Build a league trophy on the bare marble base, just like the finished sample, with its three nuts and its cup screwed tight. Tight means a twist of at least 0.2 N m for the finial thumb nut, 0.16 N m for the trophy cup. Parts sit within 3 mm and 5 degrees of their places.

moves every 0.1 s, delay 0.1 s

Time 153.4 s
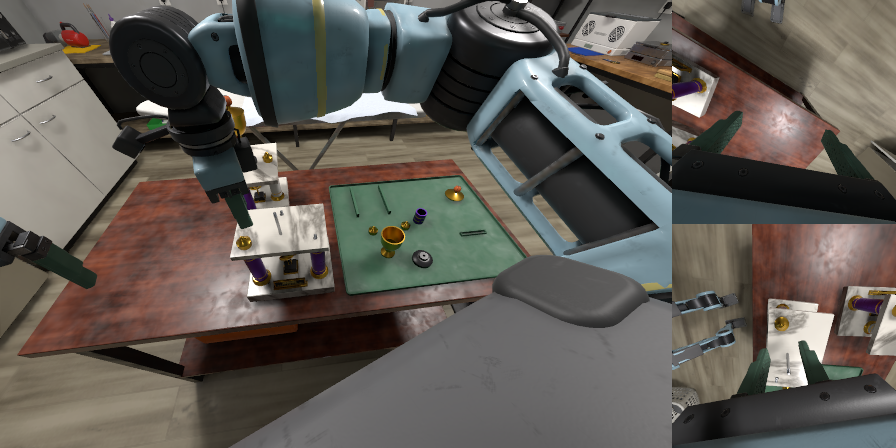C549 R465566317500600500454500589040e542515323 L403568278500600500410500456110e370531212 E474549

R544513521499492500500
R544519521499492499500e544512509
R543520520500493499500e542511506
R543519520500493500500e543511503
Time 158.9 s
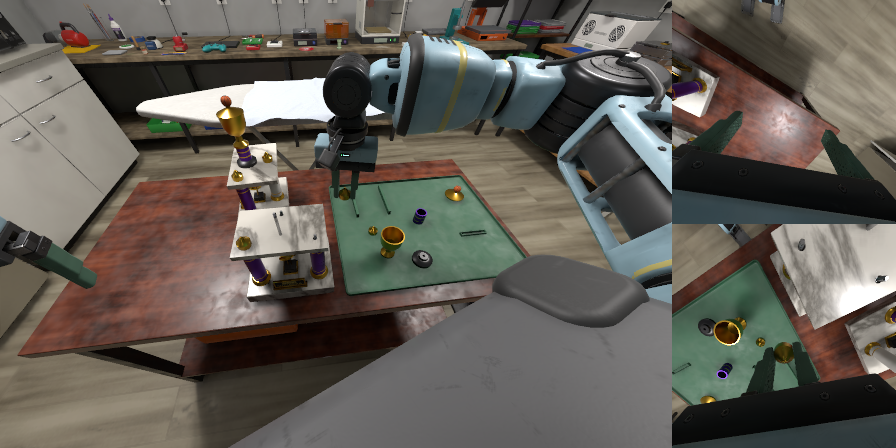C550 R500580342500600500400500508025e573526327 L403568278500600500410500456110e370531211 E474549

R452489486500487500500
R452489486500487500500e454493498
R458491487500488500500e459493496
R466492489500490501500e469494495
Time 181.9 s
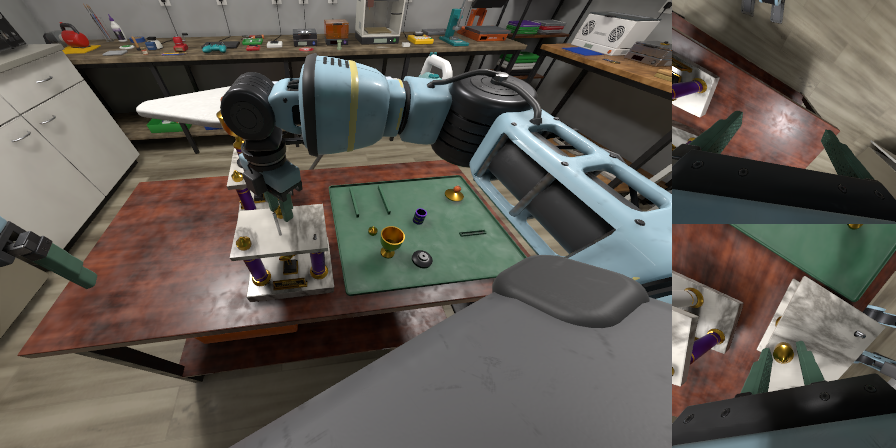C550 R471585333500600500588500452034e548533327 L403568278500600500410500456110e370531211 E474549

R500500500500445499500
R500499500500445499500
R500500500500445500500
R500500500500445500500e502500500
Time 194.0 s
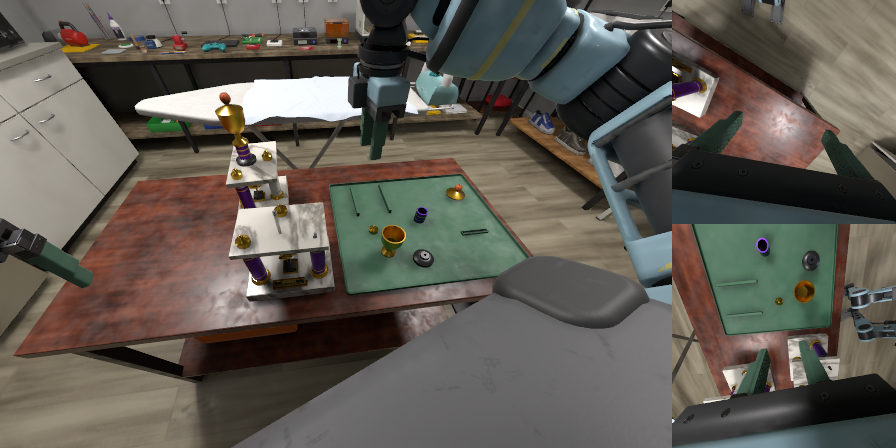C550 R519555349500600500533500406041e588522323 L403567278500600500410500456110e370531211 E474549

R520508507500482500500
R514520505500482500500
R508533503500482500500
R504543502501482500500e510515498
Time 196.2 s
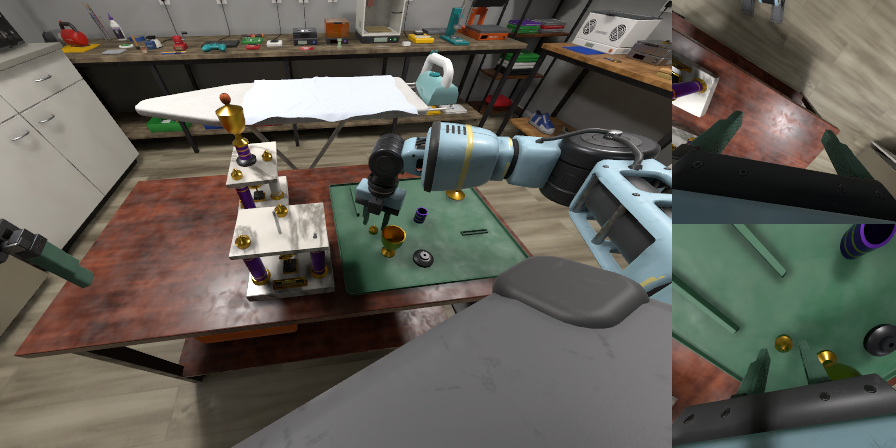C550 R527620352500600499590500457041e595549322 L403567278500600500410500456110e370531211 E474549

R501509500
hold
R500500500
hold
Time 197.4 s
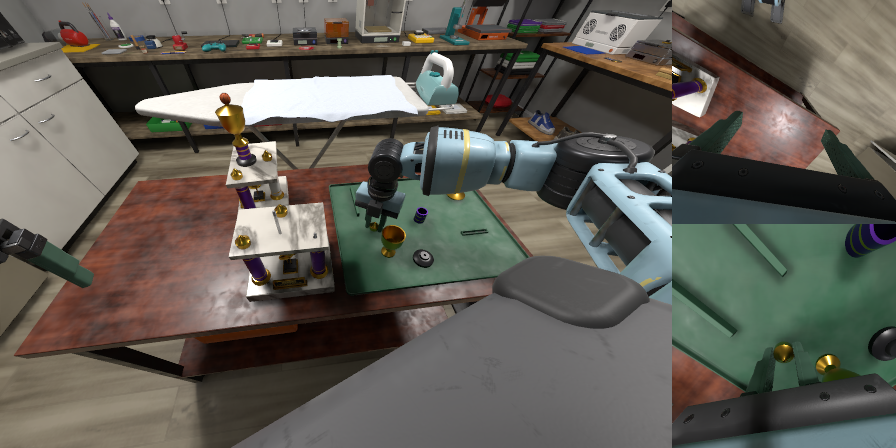C550 R527615352499600500591500459026e596547321 L403567278500600500410500456110e370531211 E474549

R499450499500485500500
R497452497500483500500
R494459494500482500500
R489467489500482499500
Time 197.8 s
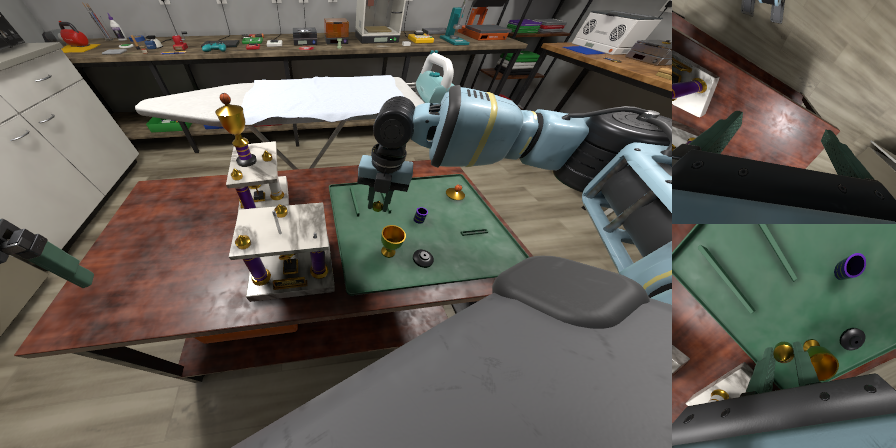C550 R526595351499600500598501483026e597539322 L403567278500600500410500456110e370531211 E474549

R484476485500482499500e491489504
R480483482500482500500e487489505
R478487480500482500500
R477488479499482500500
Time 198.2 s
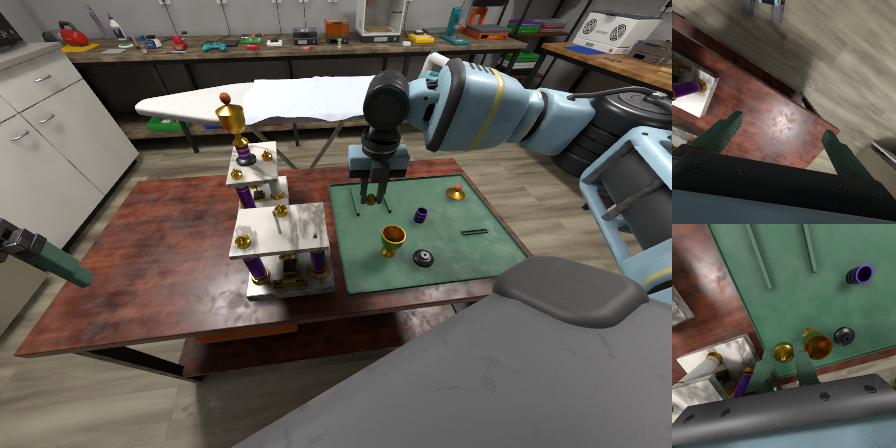C550 R518586343500600500599500510026e592535324 L403567278500600500410500456110e370531211 E474549

R478489478499482500500
R477489478500482500500
R477489478500482500500
R477489478500482500500
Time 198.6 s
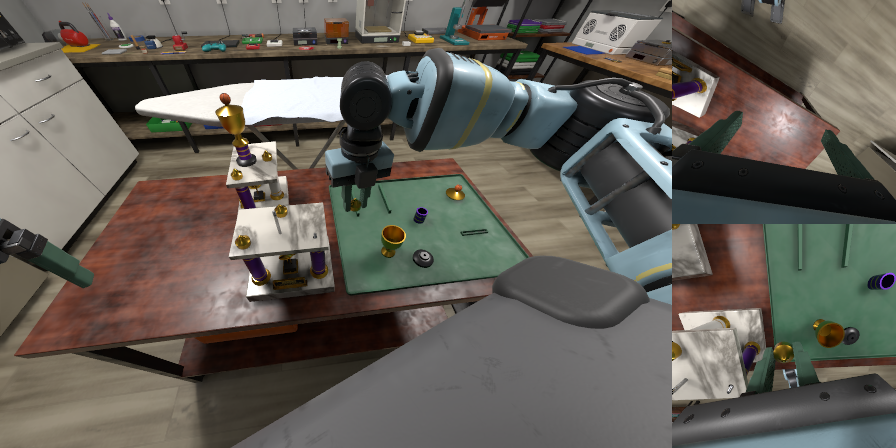C550 R508581333500600500593500537026e584533326 L403567278500600500410500456110e370531211 E474549

R477489479500482500500e481492504
R477489479500482501500e480490503
R477489478500483501500e478494503
R477489478500483500500e477495503
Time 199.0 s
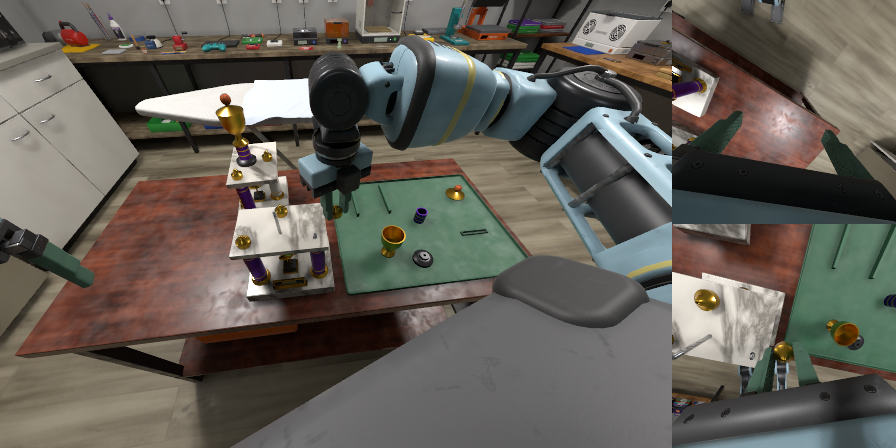C549 R498577324499600500580500561026e574530328 L403567278500600500410500456110e370531211 E474549

R480490480500484500500e477493502
R483490484500486500500e482495500
R489494490500491500500e486496500
R496499496e495499500
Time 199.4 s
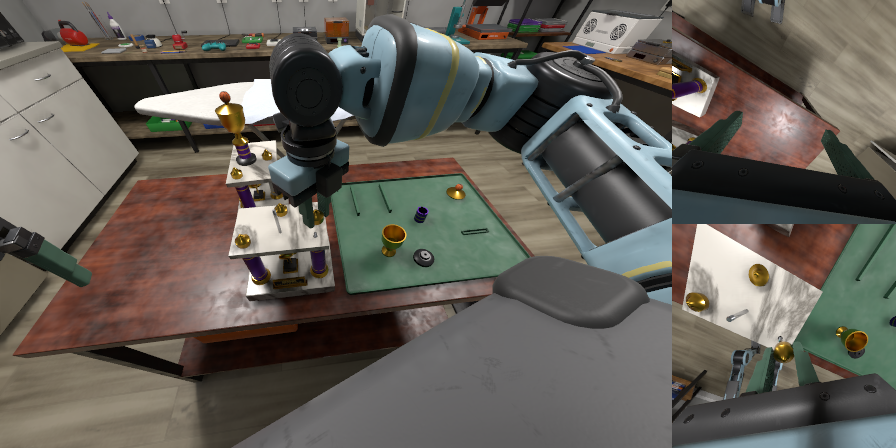C549 R490573317500600501566500576026e566528328 L403567278500600500410500456110e370531211 E474549

hold
R500500500
hold
R500505500
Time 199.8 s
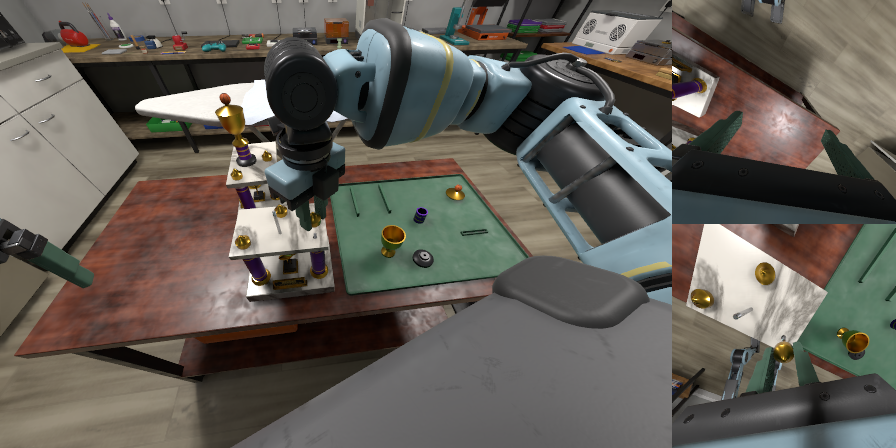C550 R490573317500600500565500576026e566528328 L403567278500600500410500456110e370531211 E474549

R500514501499499499500
R501519502
R500518501
R500514500
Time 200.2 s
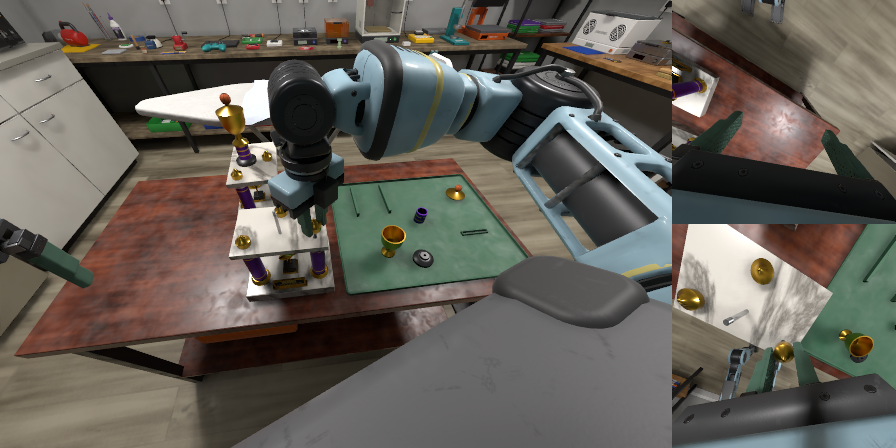C550 R490580317501600499565500576026e566532328 L403567278500600500410500456110e370531211 E474549

R500511500
R500508500500512500500
R500506501500533500500e501499500
R500501502500547500500e502496500
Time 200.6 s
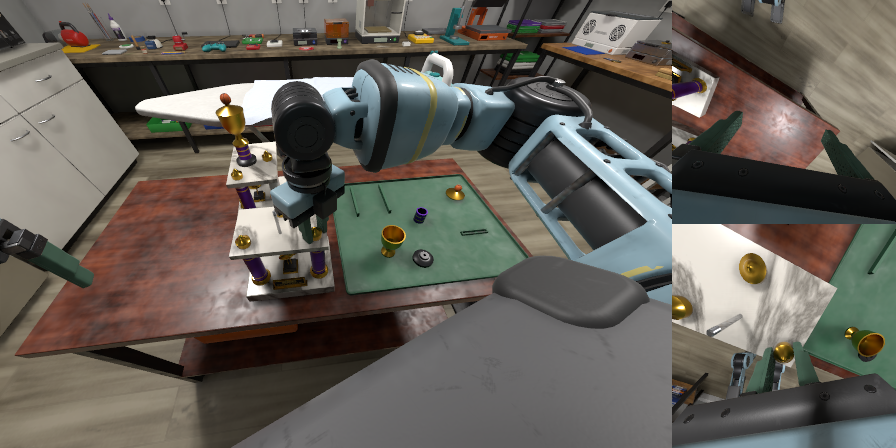C550 R490583317500600499580500560026e566533329 L403567278500600500410500456110e370531211 E474549

R500501502500552500500
R501501502500552500500
R501501502500552500500e500494499
R501501502500553499500
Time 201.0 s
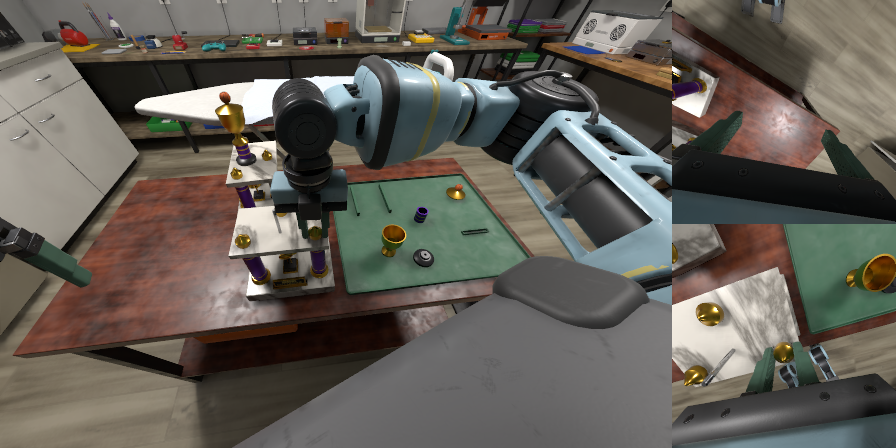C550 R490583317500600499599500486026e566532328 L403567278500600500410500456110e370531211 E474549

R501501502500553499500
R501501502500552499500
R501501502500552499500e502497500
R501501502500553499500
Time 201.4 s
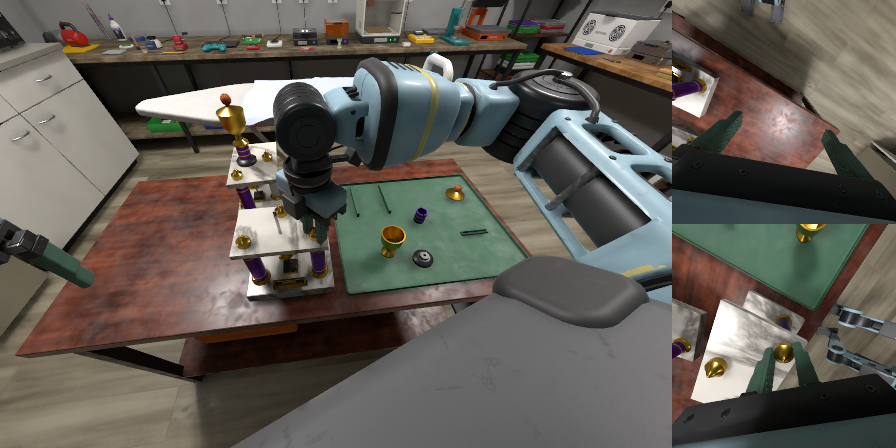C549 R490583317500600499561499420026e566531328 L403567278500600500410500456110e370531211 E474549

R501501502500553499500e501496500
R501501501500553499500 Le500498499
R501501501500553500500
R501501501500552500500
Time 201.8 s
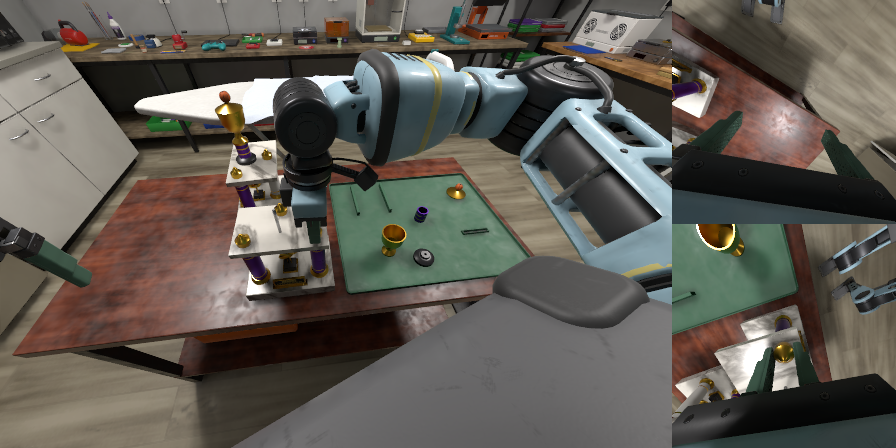C549 R490583317499600499486499401026e567529328 L403567278500600500410500456110e370530211 E474549

R501501501500552499500
R501501501500553499500
R501501501500553500500e501494500
R501501501500552500500
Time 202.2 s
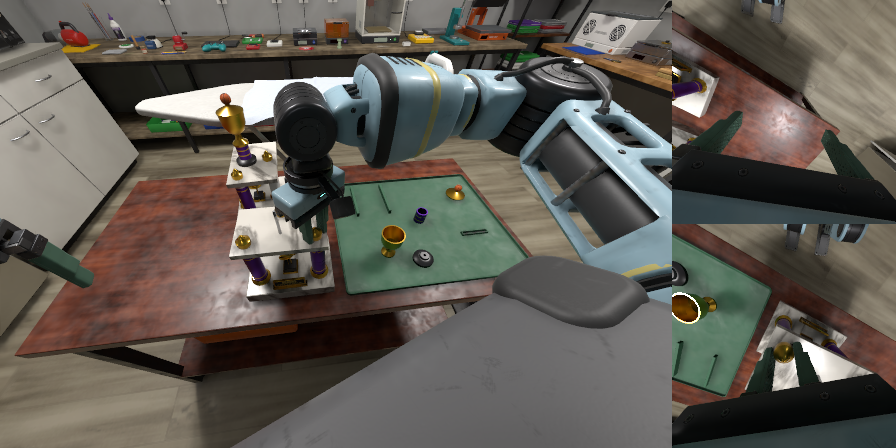C550 R490583317499600499420499440026e567527328 L403567278500600500410500456110e370530211 E474549

R501501501500552500500
R500501501499552500500e500495499
R500501501499552500500
R500501501500552500500
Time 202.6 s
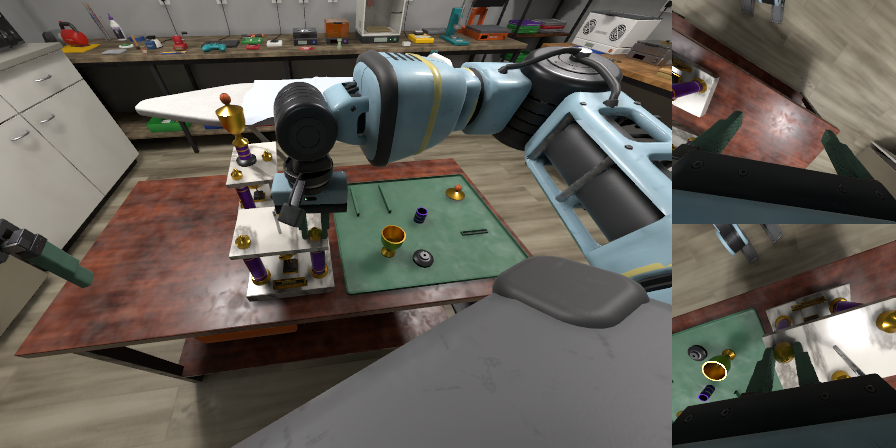C549 R490583317499600499401499514026e567525328 L403567278500600500410500456110e370530211 E474549

R500501501500553499500
R500501501500553500500e500494499
R500501501500552500500
R500500501500540500500
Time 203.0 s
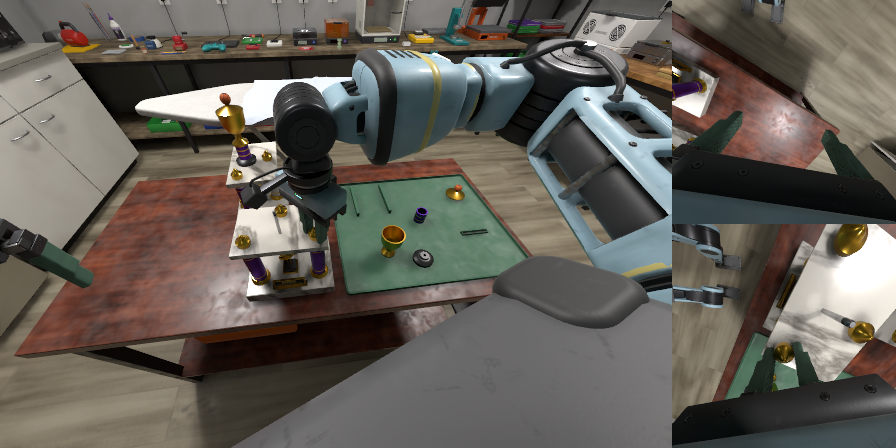C549 R490583317500600499440500580026e566524327 L403567278500600500410500456110e370530211 E474549

R500500502500520500500
hold
hold
R500500501500476500514e500500500
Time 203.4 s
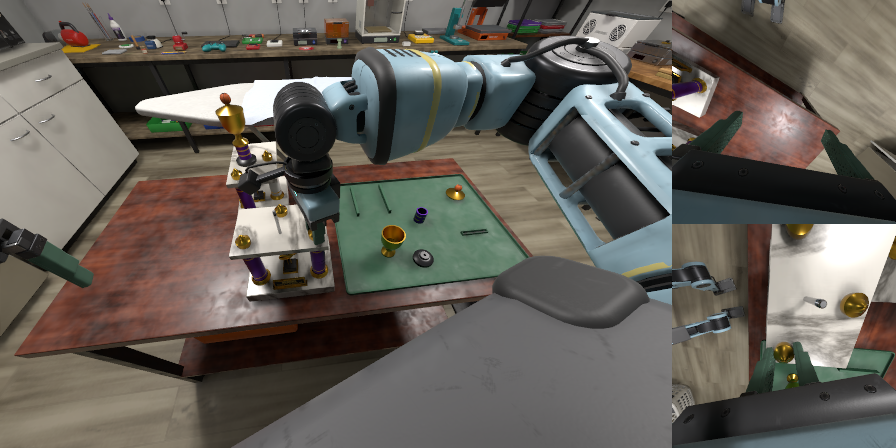C549 R490583317500600499455501589026e566524327 L403567278500600500410500456110e370530211 E474549

R500500501501453500508
R500500500500445500500
R500500499500445500500e501505501
R500500500500445500500
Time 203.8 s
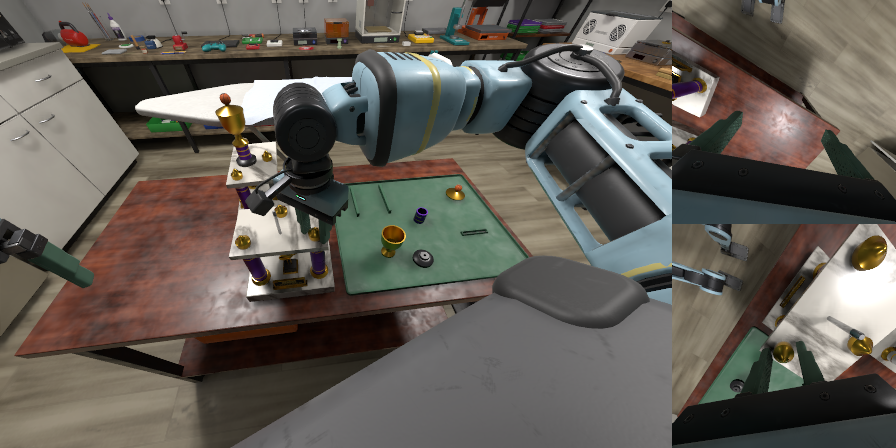C550 R490584317500600499406500533034e566526328 L403567278500600500410500456110e370531211 E474549

R500500500500445500500e500503501
R500501500500445500500
R500499500500445500500
R500500500500445500500e500501501
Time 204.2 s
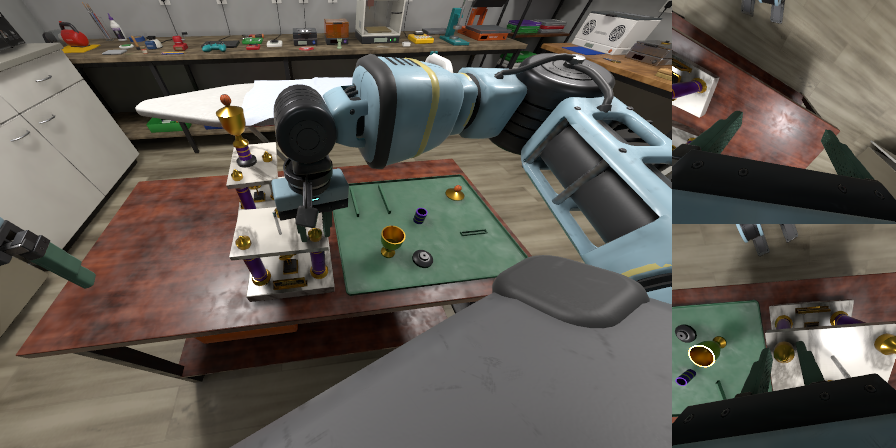C550 R490584317500600499412499452034e566528328 L403568278500600500410500456110e370531211 E474549

R500500500500445500500
R500499500500445500500
R500499500500445500500
R500501500500445500500e499502500
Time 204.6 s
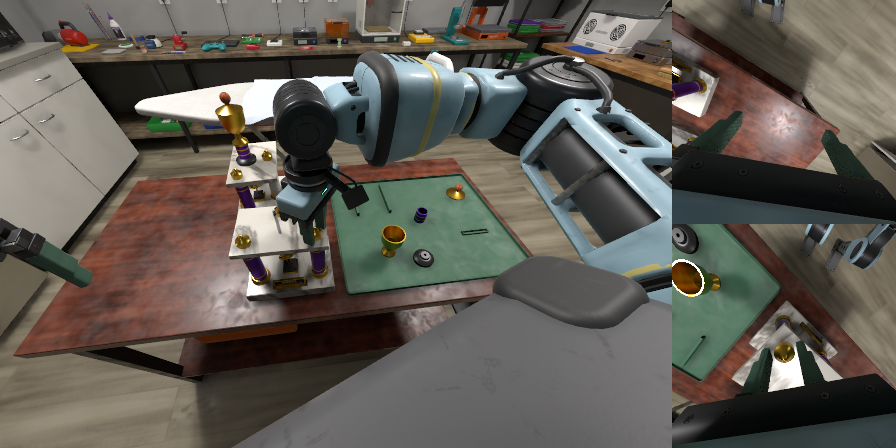C550 R490583317500600499476499403034e566529328 L403566278500600500410500456110e370530211 E474549

R500500500500445500500 Le500500500
R500500500500445501500
R500501499500445500500e501505501
R500499500501445500500
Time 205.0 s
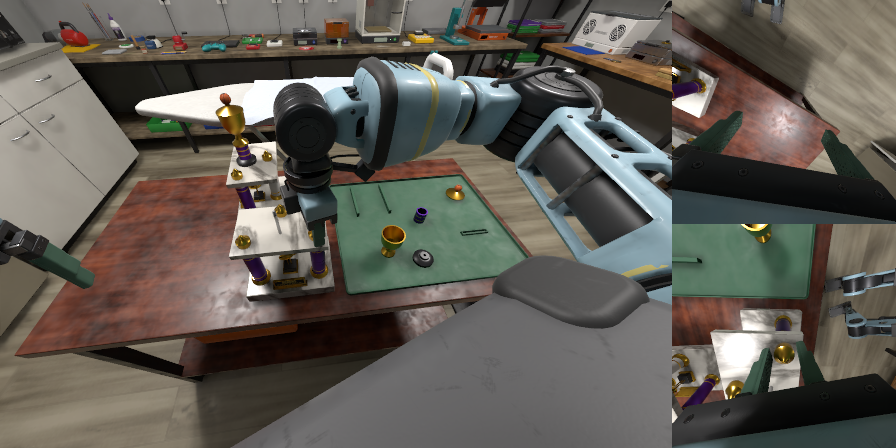C550 R490582317500600499556499417034e566530328 L403566278500600500410500456110e370531211 E474549

R500500500500445500500e499502500
R500499500500445500500
R500500500500445501500
R500501500500445500500e499502500
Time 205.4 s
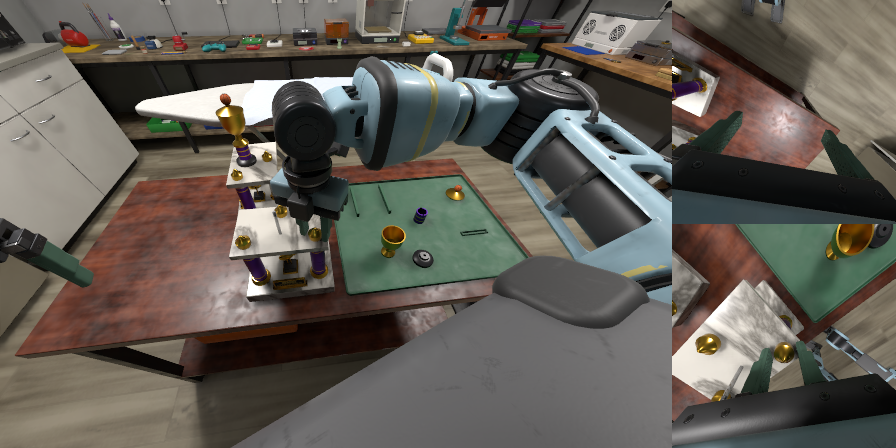C550 R490583317500600499599500486034e566533328 L403567278500600500410500456110e370531211 E474549

R500500500500445500500
R500500500500445501500
R500501500500445501500e500502500
R500500500500445500500
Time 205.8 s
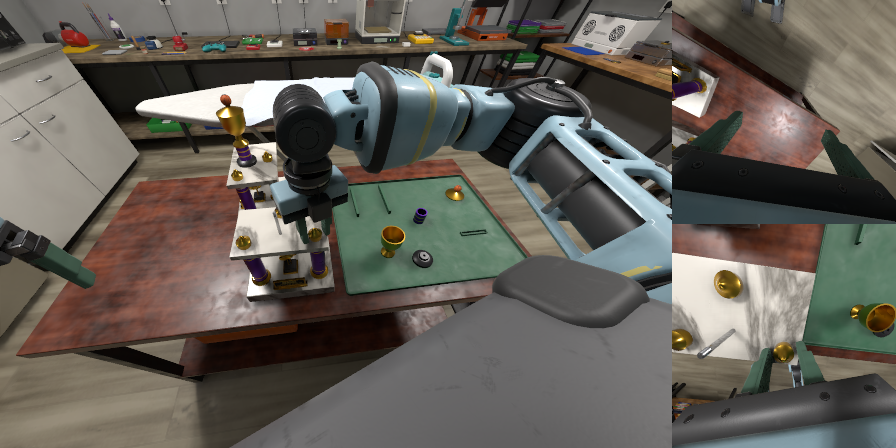C550 R490584317500600499577501564034e566534328 L403568278500600500410500456110e370531211 E474549

R500499500500445500500
R500499500500445501500
R500500500500453501485e500500500
R500500500500491500500
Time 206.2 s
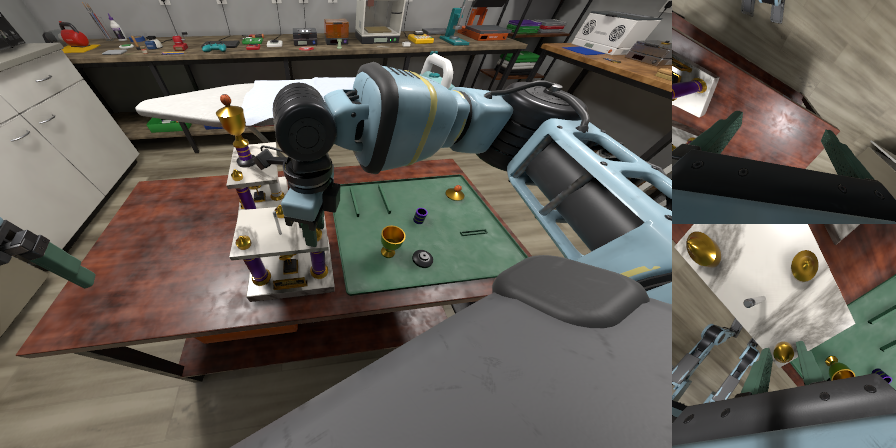C550 R490583317500600499508501600027e566535328 L403567278500600500410500456110e370531211 E474549

R500500500500533500500
R500500501500552500500
R500500501500555499500e500496500
R500500501500555499492
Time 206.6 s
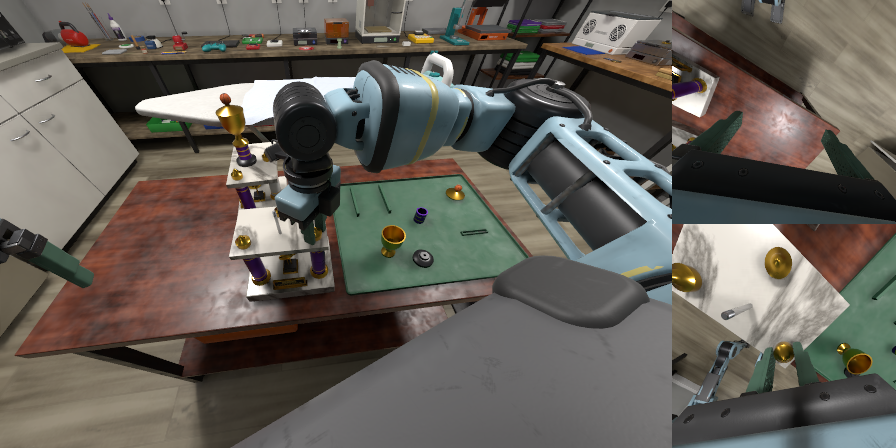C549 R490583317500600499566501575026e566534329 L403567278500600500410500456110e370531211 E474549

R500500501500555500500
R500500501501555500500e501496500
R500500501500555499500
R500500501500555499500e500495499
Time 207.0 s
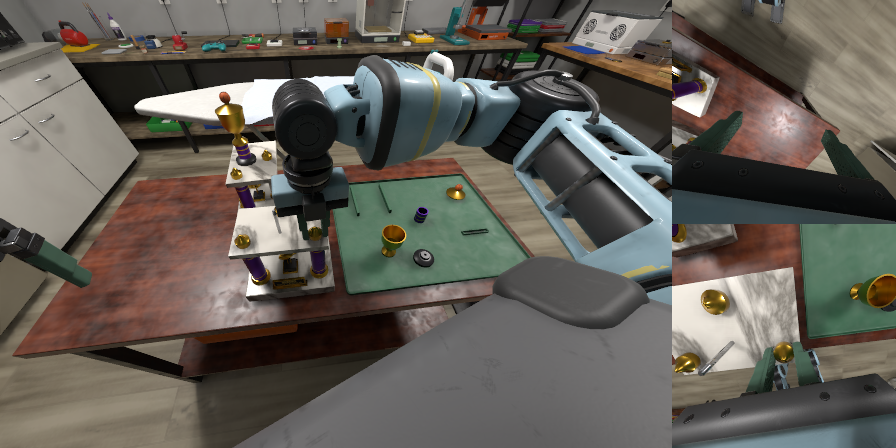C550 R490582316500600499600500502026e566531328 L403566278500600500410500456110e370530211 E474549

R500500501500555499500
R500500501500555499500
R500500501500556499500e499495500
R500500501500555499500
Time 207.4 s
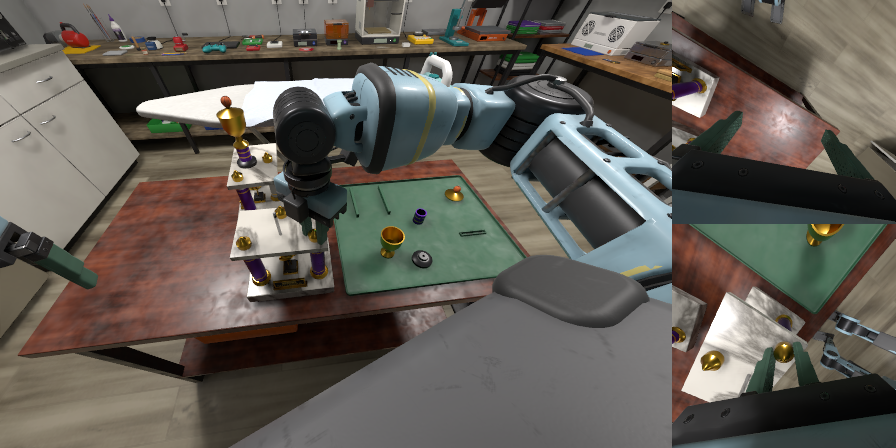C549 R490584317500600499568499427026e566531328 L403568278500600500410500456110e370531211 E474549

R501500501500555500500
R501500501500555500500e499494499
R500500501500556499500
R500500501500556499500
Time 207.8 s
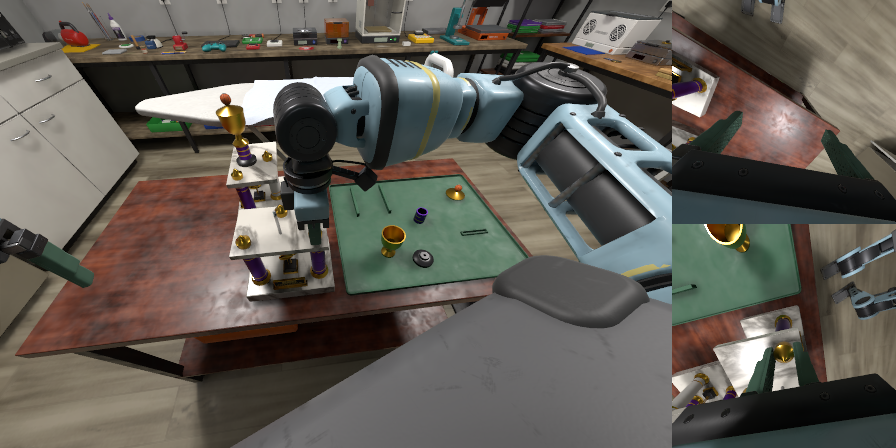C549 R490584317500600499491499400026e566530328 L403567278500600500410500456110e370531211 E474549

R500500501500555500500e501495500
R500500501500555500500
R501500501500555500500
R500500501500555500500
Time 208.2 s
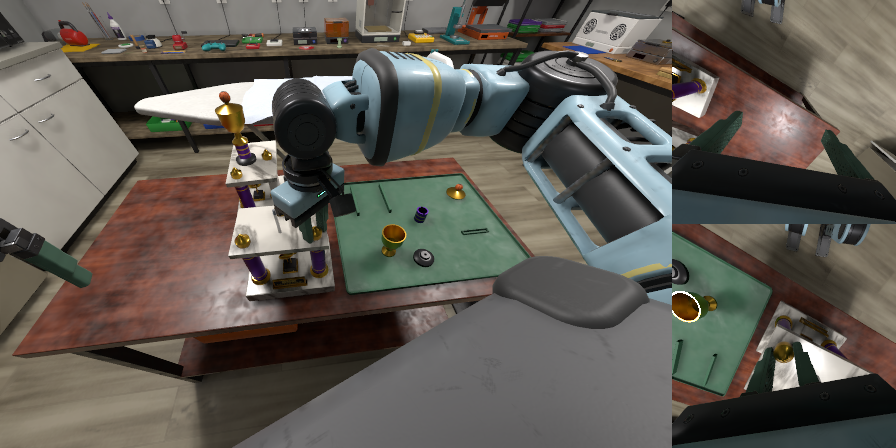C550 R490582317500600499420499440026e567527328 L403566278500600500410500456110e370530211 E474549

R500500501500555500500e501493499
R500500501500555500500
R500500501500555500500
R500500501500555500500e499495499
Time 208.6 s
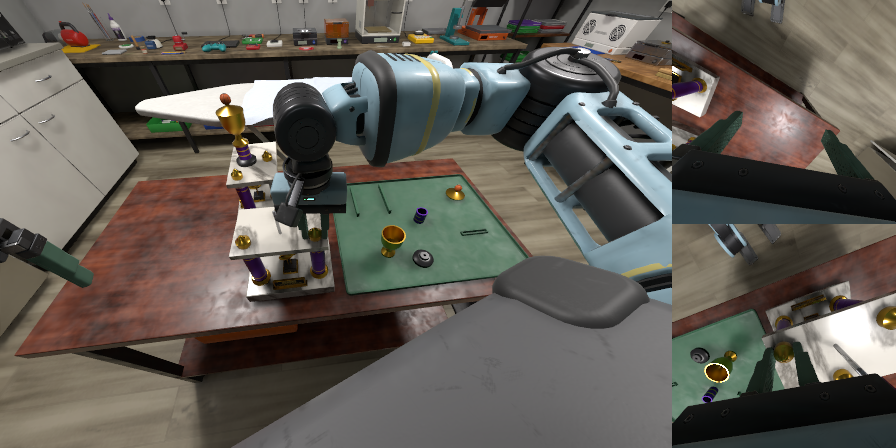C549 R490583317500600499402500518026e566526328 L403567278500600500410500456110e370531211 E474549

R500500501500556500500
R500500501500555500500
R500500501500551500500e500494499
R500500501500532500500
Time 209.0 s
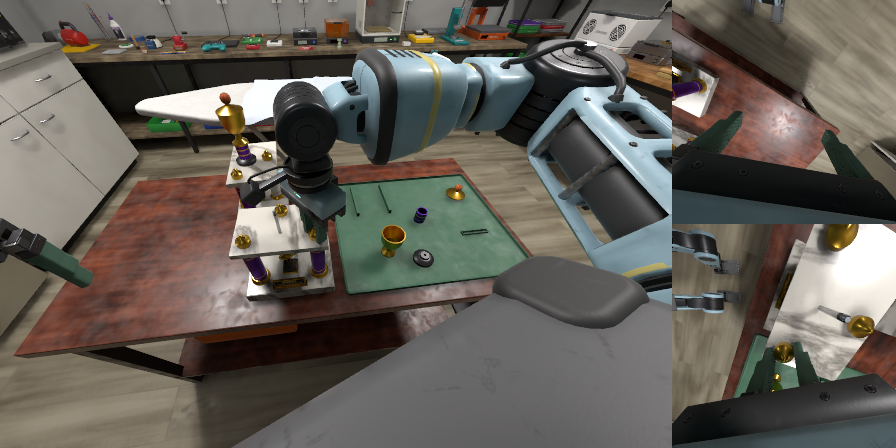C550 R490583317500600500446500584026e566524327 L403567278500600500410500456110e370531211 E474549

R500500501500512500500
hold
hold
R500500501500476500515
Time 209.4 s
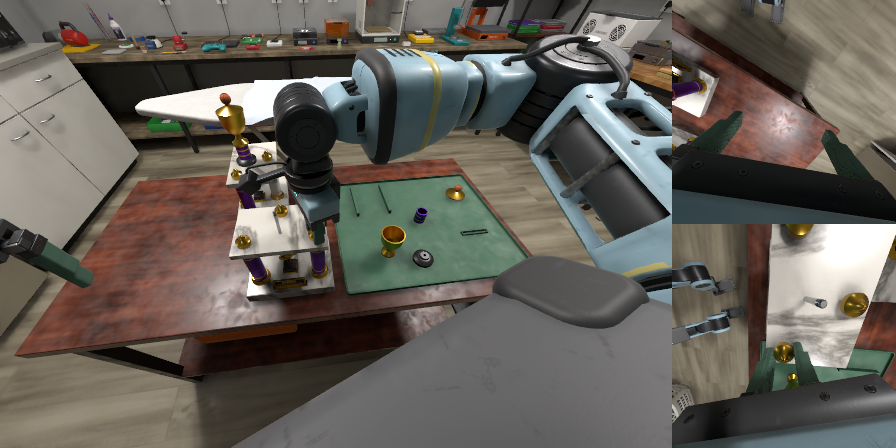C550 R490583317500600500455500589026e566523327 L403567278500600500410500456110e370531211 E474549

R500500501500453500509
R500500500500445499500e500504501
R500500499500445500500
R500500500500445500500e500502500
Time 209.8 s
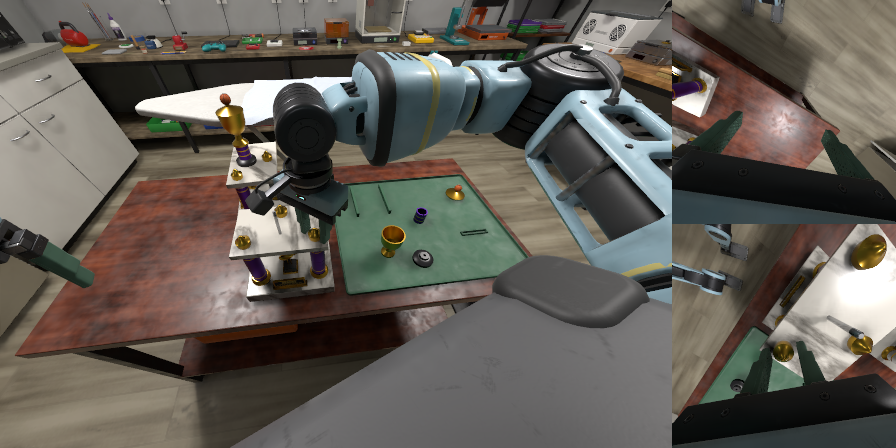C550 R490583317500600499406500534035e566526328 L403567278500600500410500456110e370531211 E474549

R500501500500445500500
R500499500500445500500
R500499500500445500500e500502501
R500501500500445500500
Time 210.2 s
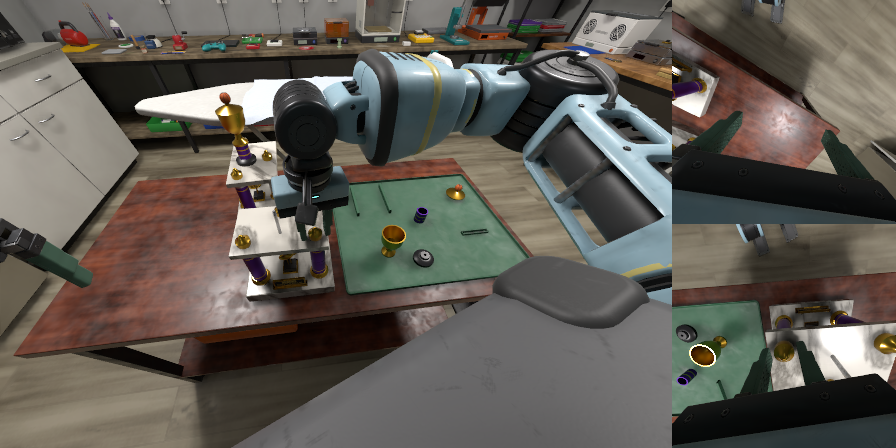C550 R490583317500600499412500453035e566527328 L403567278500600500410500456110e370531211 E474549

R500500500500445500500
R500500500500445500500
R500500500500445500500e499501500
R500501500500445500500
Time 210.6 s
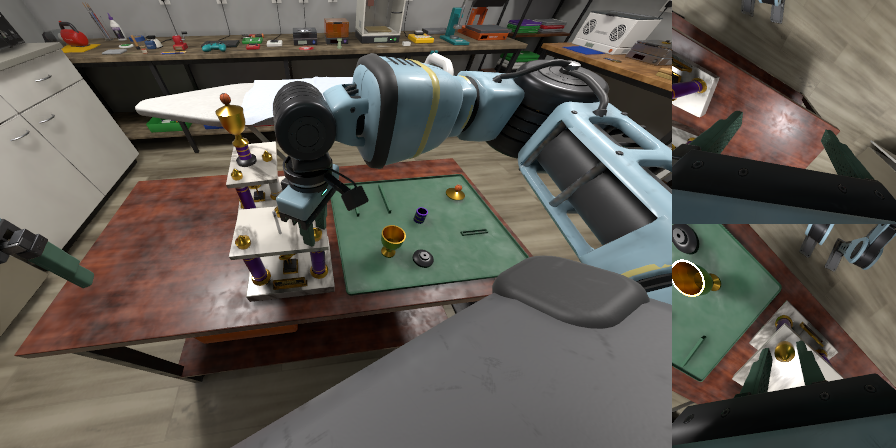C550 R490583317500600499476499403035e566529328 L403567278500600500410500456110e370531211 E474549

R500500500500445500500
R500501500500445500500
R500500500500445500500e499501500
R500500499500445500500
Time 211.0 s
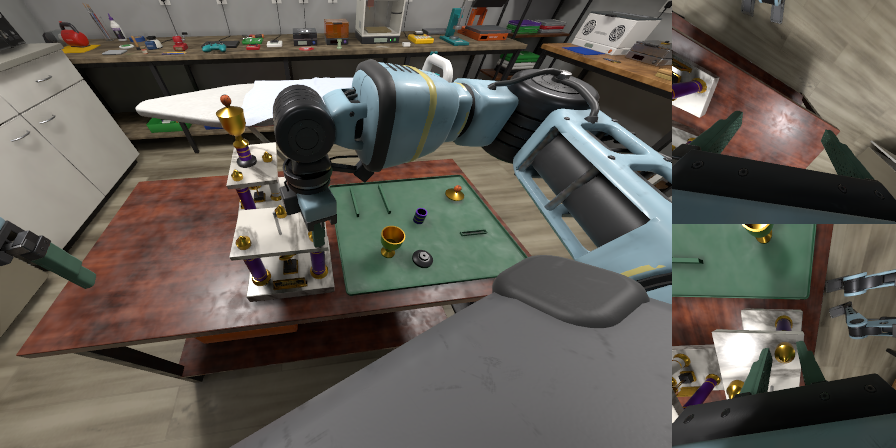C550 R490584317500600499556499417035e566532328 L403568278500600500410500456110e370531211 E474549

R500499499500445501500
R500500500500445501500
R500500501500445500500e500502501
R500500500500445500500
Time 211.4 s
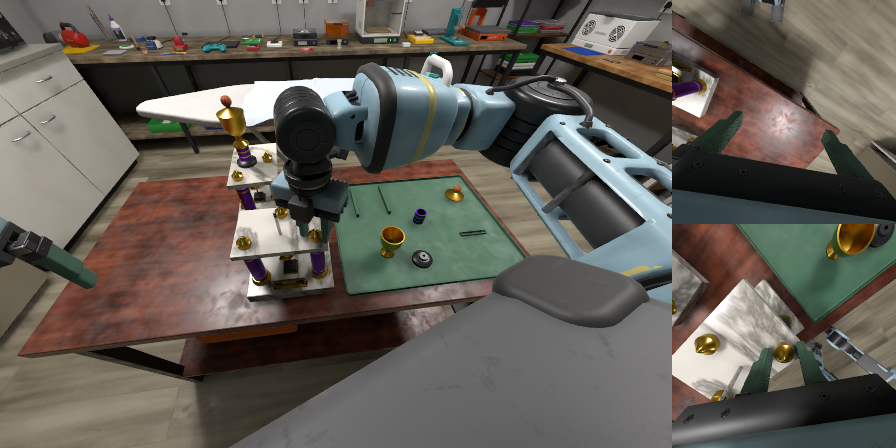C549 R490583317500600499599500486035e566532328 L403567278500600500410500456110e370531211 E474549

R500500499500445500500e499501500
R500499500501445501500
R500501500500445501500
R500501500500445500500
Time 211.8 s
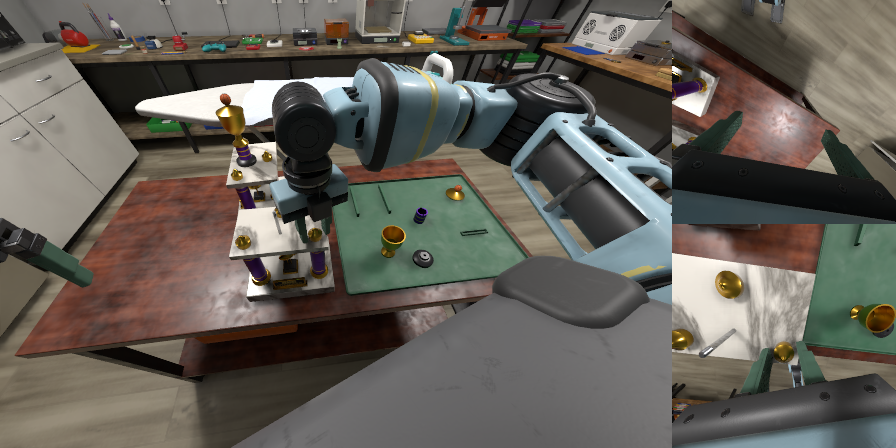C549 R490583317500600499577501564035e566534329 L403567278500600500410500456110e370531211 E474549

R500500501500445500500e499500500
R500500500500445500500
R500500500500453500484
R500500500500491500500
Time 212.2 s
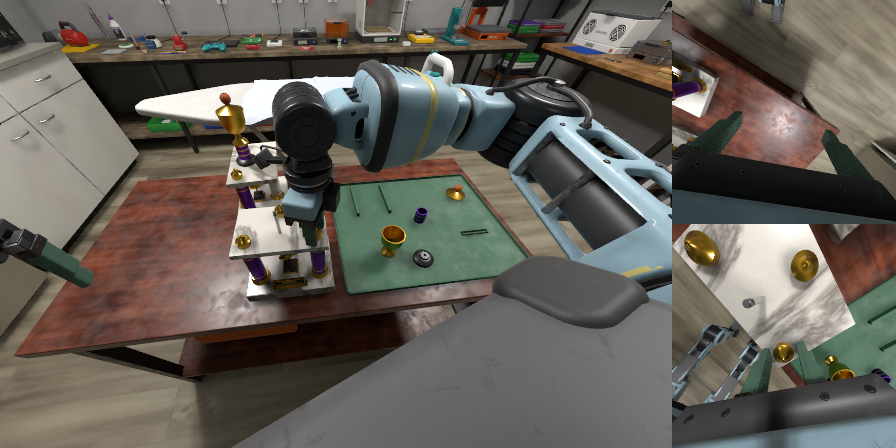C550 R490583317500600499508501600035e566534329 L403567278500600500410500456110e370531211 E474549

R500500500500532500500e502497500
R500500501500552500500
R500500501500555500500
R500500501500555500492e501497500
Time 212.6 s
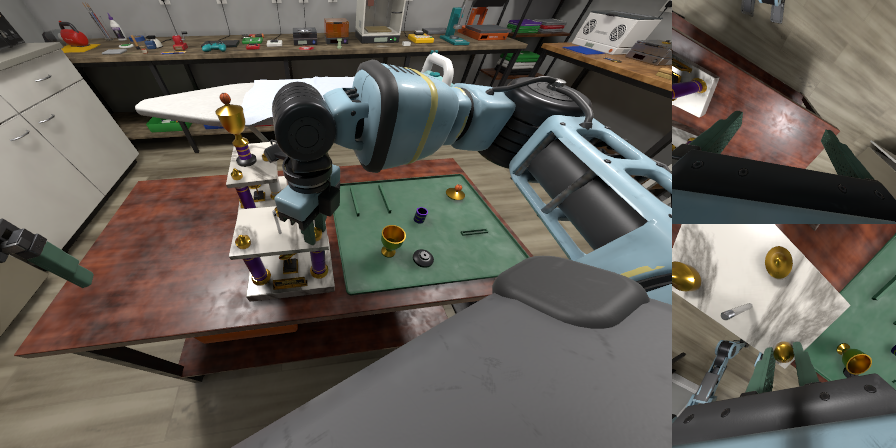C550 R490583317500600499566501575026e566534329 L403567278500600500410500456110e370531211 E474549

R500500501500556500500
R500500501500556500500e499495499
R500500501500555500500
R500500501500555499500
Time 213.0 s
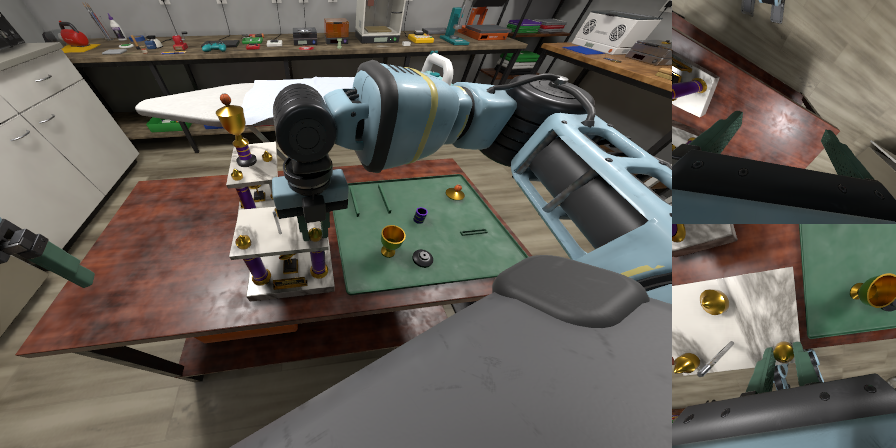C549 R490585317500600499600500502026e566534329 L403568278500600500410500456110e370531211 E474549

R500500501500555499500e499495500
R500500501500555499500
R500500501500555499500
R501500501500555499500e500497500
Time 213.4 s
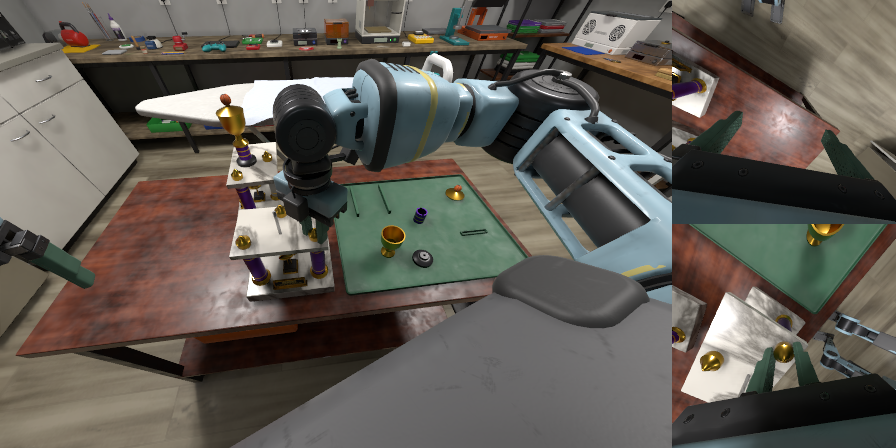C550 R490584317500600499568499427026e566532328 L403567278500600500410500456110e370531211 E474549

R501500501500555500500
R501500501500556499500e501495500
R501500501500556499500 Le500499499
R500500501500555499500
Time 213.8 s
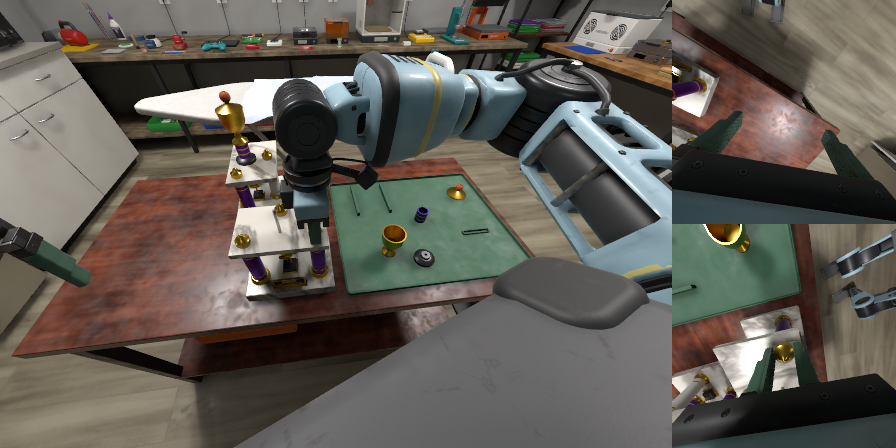C550 R490582317500600499491499400026e566528328 L403566278500600500410500456110e370530211 E474549

R500500501500555500500
R501500501500555500500
R501500501500555500500
R501500501500555500500e500495500
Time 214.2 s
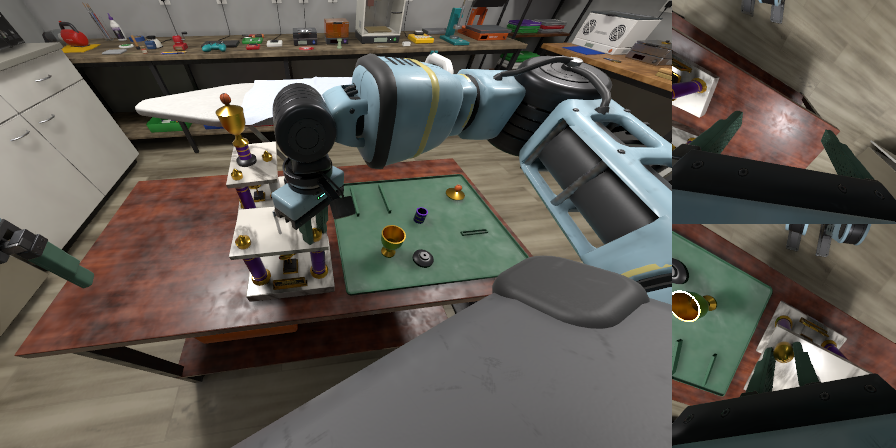C550 R490583317500600499420500439026e566528328 L403567278500600500410500456110e370531211 E474549

R500500501500555500500
R500500501500555500500
R500500501500556500500e499495499
R500499501500556500500
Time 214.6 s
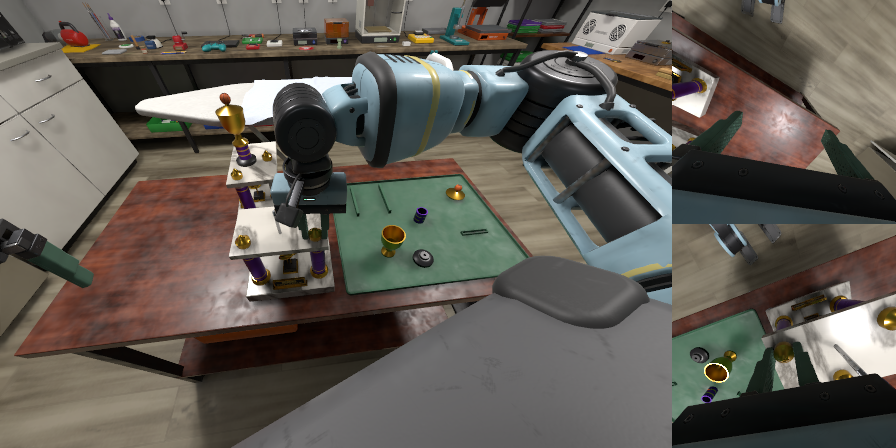C550 R490583317500600499402500519026e566526328 L403567278500600500410500456110e370531211 E474549

R500499501500555500500e500494499
R500499501500555500500
R500499501500551500500e500494499
R500499501500532500500
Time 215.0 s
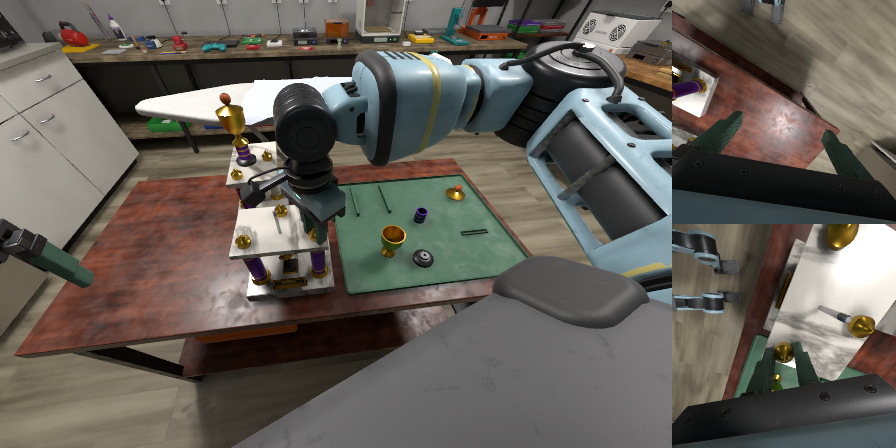C550 R490584317500600499446500584026e566524327 L403567278500600500410500456110e370531211 E474549

hold
hold
R500499501500500500500
hold
R500499501500496500515
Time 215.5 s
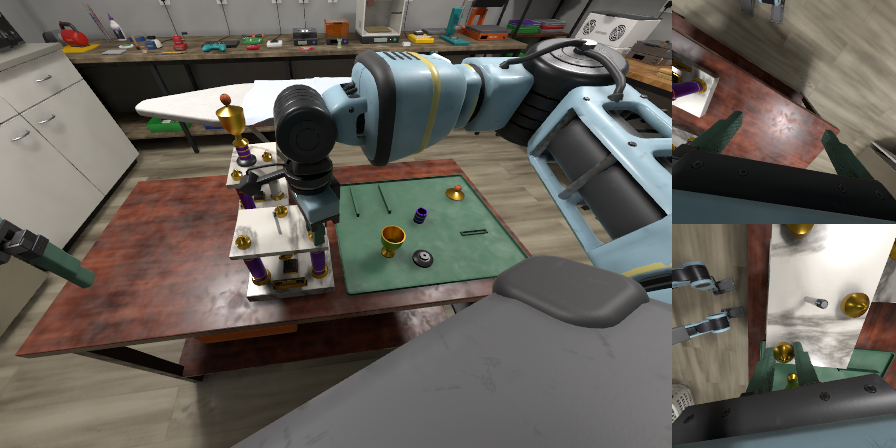C550 R490584317500600499455500589026e566524327 L403567278500600500410500456110e370531211 E474549

R500499501500476500509
R500500500500456500500e499501500
R500501500500446500500
R500500499500444500500
